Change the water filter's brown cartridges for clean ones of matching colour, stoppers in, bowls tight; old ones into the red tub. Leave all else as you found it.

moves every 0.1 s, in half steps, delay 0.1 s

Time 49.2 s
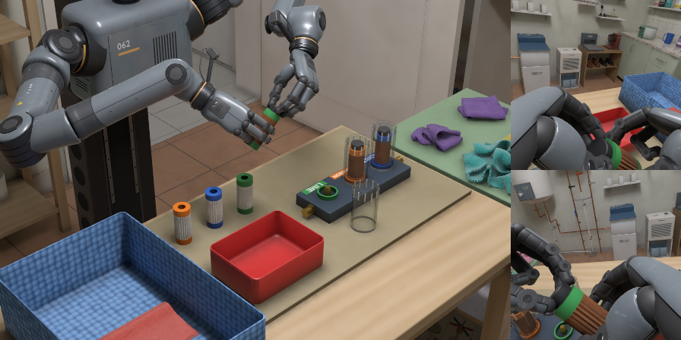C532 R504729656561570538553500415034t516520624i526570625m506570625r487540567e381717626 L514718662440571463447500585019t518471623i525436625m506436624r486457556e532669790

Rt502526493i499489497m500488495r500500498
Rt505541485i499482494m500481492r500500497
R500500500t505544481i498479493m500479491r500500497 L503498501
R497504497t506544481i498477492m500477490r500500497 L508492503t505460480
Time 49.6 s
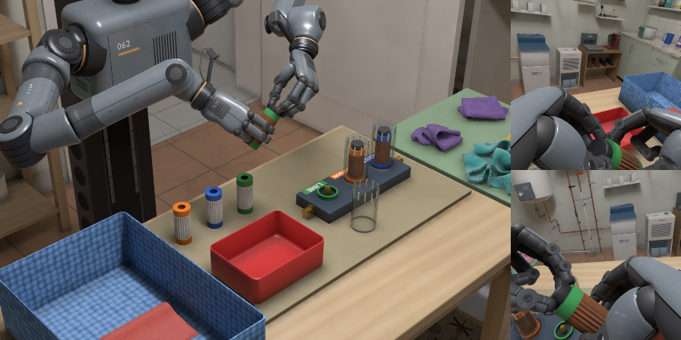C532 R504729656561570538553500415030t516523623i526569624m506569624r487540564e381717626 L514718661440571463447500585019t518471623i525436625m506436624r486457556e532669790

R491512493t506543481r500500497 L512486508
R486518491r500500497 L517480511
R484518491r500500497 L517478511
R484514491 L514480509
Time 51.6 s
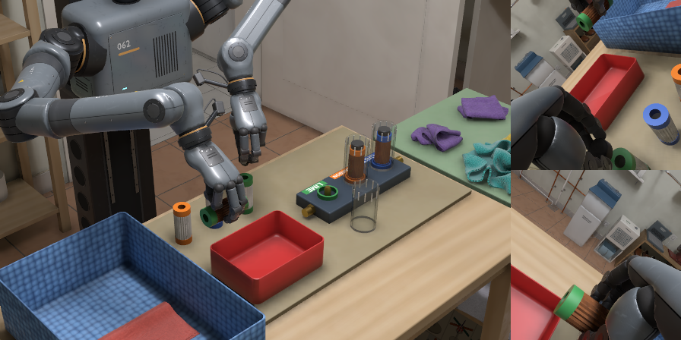C532 R486732585500600501565501424029t516523623i526569624m506569624r487542557e384701624 L495746657500600500465500594019t517471623i525436625m506436624r486457556e529658751

hold
hold
R498498501 L500498500
L500502500
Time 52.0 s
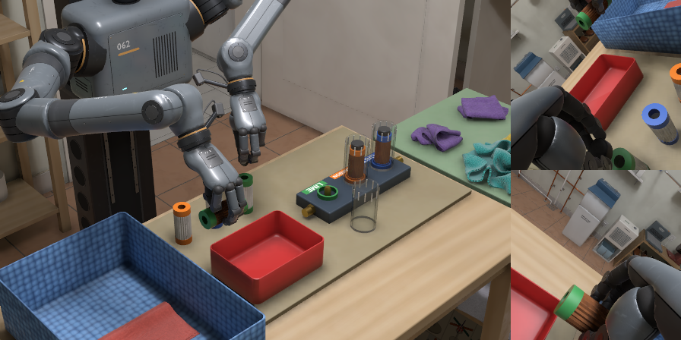C532 R485732584500600500565500424029t516523623i526569624m506569624r487542557e384701624 L495746657500600500466500594019t517471623i525436625m506436624r486457556e529659751

L500516500
R500500500 L500530500498500501500
L499532498
L500530500
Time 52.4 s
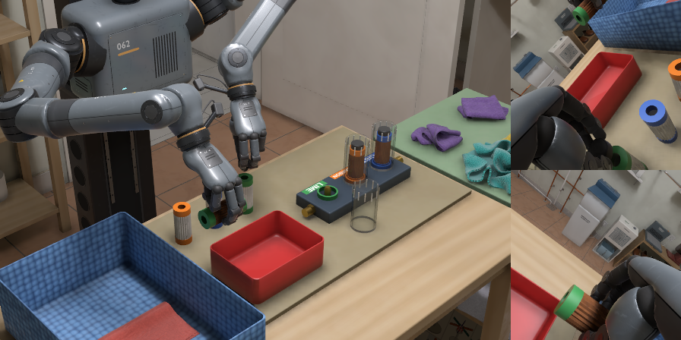C532 R485732584500600500565500424029t516523623i526569624m506569624r487542557e384701624 L495749657500600500466500594019t517471623i525436625m506436624r486457556e530661750

L501524502
L498518501
L498516501
L500514500
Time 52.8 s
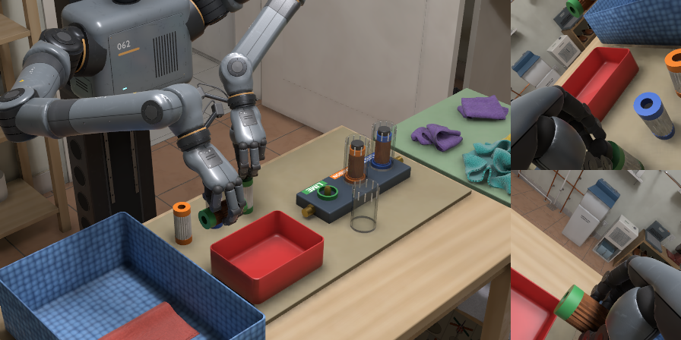C532 R485732584500600500565500424029t516523623i526569624m506569624r487542557e384701624 L495755656499600499466501594019t517471623i525436625m506436624r486457556e531664748

L501516502
L501522502e501508491
L500524500e500508489
L500524500
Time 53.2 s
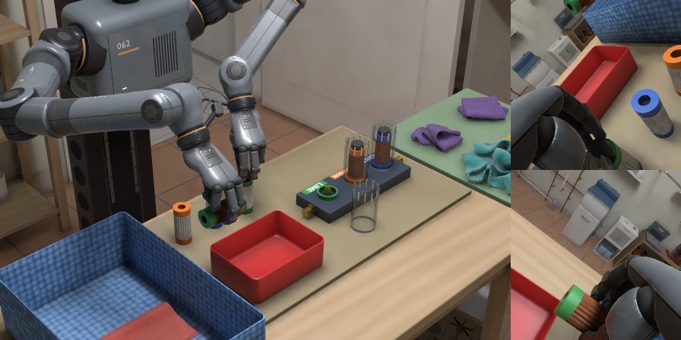C532 R485732584500600500565500424029t516523623i526569624m506569624r487542557e384701624 L495757656500600499466501594019t517471623i525436624m506436624r486457556e532666747

L501520502
Lt506458479i498523491m500520490
hold
hold
L501508502
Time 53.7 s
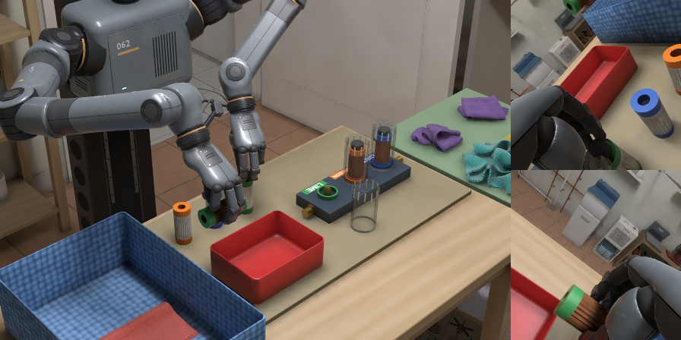C532 R485732584500600500565500424029t516523623i526569624m506569624r487542557e384701624 L495757656500600498466502594019t516472623i525436624m506436624r486457556e532666746

L501496502
L502480499
L504460500
L514440503500494500500e487462528
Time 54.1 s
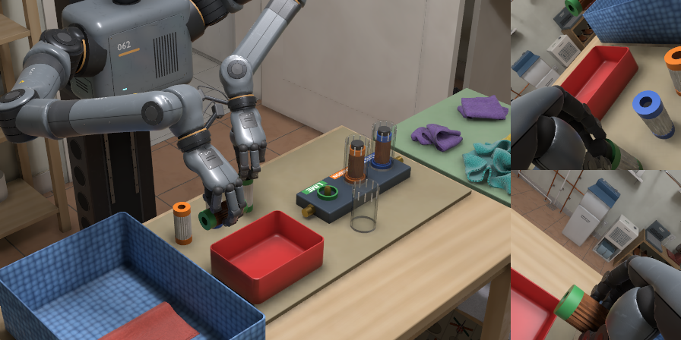C532 R485733584500600500565500424029t516523623i526569624m506569624r487542557e384702624 L495755656499600499466500594019t516471623i525436625m506435624r486457556e532665747

R502498506 L529428504500488500500e485458538
R513508512 L557428504500482500500
R530518523 L581438505502478499500
R553530542500498500500 L598452505502474499500
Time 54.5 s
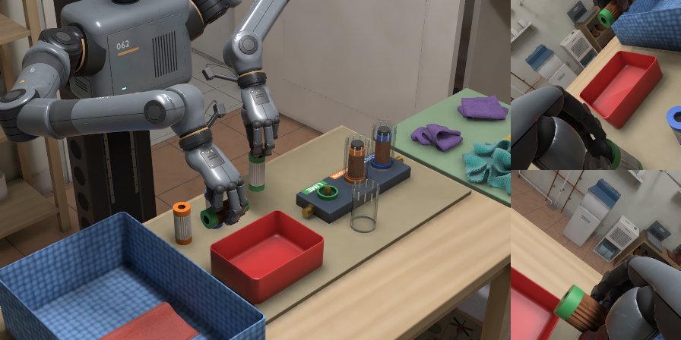C532 R487734586500600500565500424029t516523623i526569624m506569624r487542557e385702624 L504740657499600499456501590019t516471623i525436625m506435624r486457556e529658756

R569542557 L605466507501474497500e502498533
R576552565500498500500 L608480508501474497500e504502526
R577558567500498500500 L607492506502474499500e506508517
R570560561 L598506503500478500500e507512508
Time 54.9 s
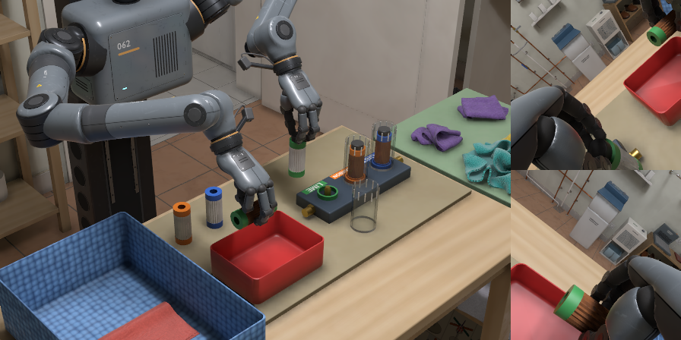C532 R502744599500600500566500425029t516523623i526569624m506569624r487542557e395705624 L527733659500600500439500579019t516471623i525436625m506435624r486457556e530657764

R560558550499498498500 L581518503499484498500
R541548534 L550522502499490498500
R520534518 L522520502
R505516509 L504512500
